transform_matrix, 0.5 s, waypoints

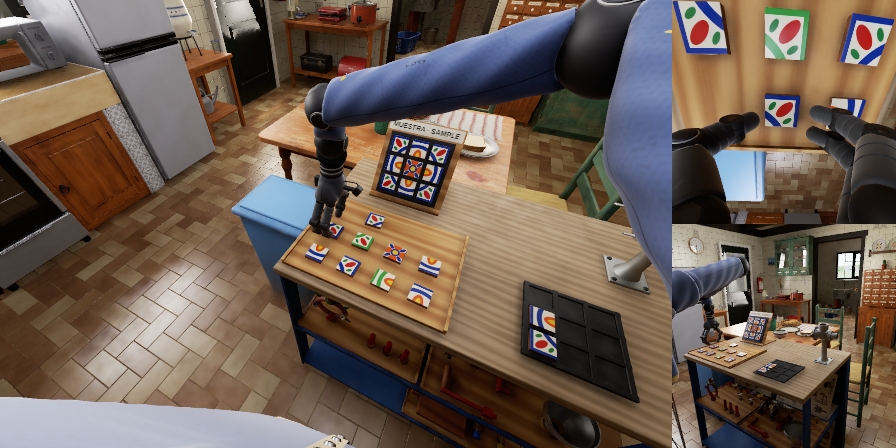R 646 320 56, -2 0 -100, -100 0 2, 61, tips 0 -43 169, 15 41 171, -15 41 170. Base. Camera 129 37 646, 62 33 -71, 46 -89 0
matrix: 0.005 -1.000 -0.018 0.646 -1.000 -0.004 -0.004 0.320 0.004 0.018 -1.000 0.056; gripper: 0.061; thumb: 0.000 -0.043 0.169; index: 0.015 0.041 0.171; middle: -0.015 0.041 0.170
base: 0.000 0.000 0.000

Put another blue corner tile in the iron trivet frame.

matrix: 0.005 -1.000 -0.019 0.648 -1.000 -0.004 -0.004 0.316 0.004 0.019 -1.000 0.029; thumb: 0.000 -0.042 0.169; middle: -0.015 0.041 0.171
